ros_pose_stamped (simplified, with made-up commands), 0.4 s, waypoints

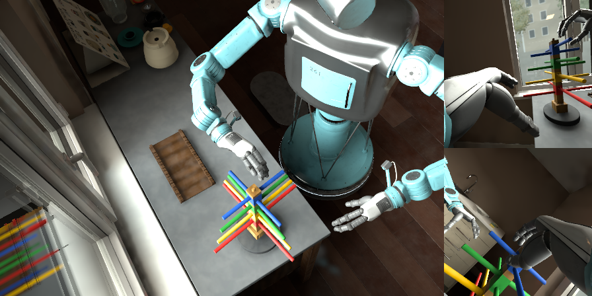R 611 27 1047, 23 66 -71, 16 70 70, 36, tips 15 22 125, 24 73 126, 6 73 125. L 527 268 895, 40 -64 -65, -87 -4 -49, 96, tips 15 12 123, 21 -106 124, 4 -106 125. Base. Camera 1021 340 2094, -35 -37 -86, -58 80 -11
right_pose: {position: {x: 0.6112, y: 0.0273, z: 1.0474}, orientation: {x: 0.118, y: 0.918, z: 0.371, w: 0.076}}
right_gripper: {position: 0.0362}
right_thumb: {thumb_x: 0.0147, thumb_y: 0.0215, thumb_z: 0.1246}
right_index: {index_x: 0.0240, index_y: 0.0725, index_z: 0.1258}
right_middle: {middle_x: 0.0062, middle_y: 0.0730, middle_z: 0.1252}
left_pose: {position: {x: 0.5270, y: 0.2684, z: 0.8947}, orientation: {x: 0.591, y: -0.690, z: 0.412, w: 0.063}}
left_gripper: {position: 0.0960}
left_thumb: {thumb_x: 0.0152, thumb_y: 0.0120, thumb_z: 0.1231}
left_index: {index_x: 0.0212, index_y: -0.1057, index_z: 0.1242}
left_middle: {middle_x: 0.0041, middle_y: -0.1062, middle_z: 0.1253}
base: {forward: 0.0000, left: 0.0000, turn_left: 0.000}

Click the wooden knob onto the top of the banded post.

right_pose: {position: {x: 0.5144, y: -0.0550, z: 0.9642}, orientation: {x: -0.018, y: 0.941, z: 0.279, w: 0.193}}
right_gripper: {position: 0.0439}
right_thumb: {thumb_x: 0.0148, thumb_y: 0.0175, thumb_z: 0.1246}
right_index: {index_x: 0.0240, index_y: 0.0765, index_z: 0.1257}
right_middle: {middle_x: 0.0062, middle_y: 0.0765, middle_z: 0.1251}
left_pose: {position: {x: 0.5269, y: 0.2683, z: 0.8946}, orientation: {x: 0.591, y: -0.690, z: 0.412, w: 0.063}}
left_thumb: {thumb_x: 0.0151, thumb_y: 0.0119, thumb_z: 0.1231}
left_index: {index_x: 0.0212, index_y: -0.1056, index_z: 0.1243}
left_middle: {middle_x: 0.0041, middle_y: -0.1061, middle_z: 0.1253}
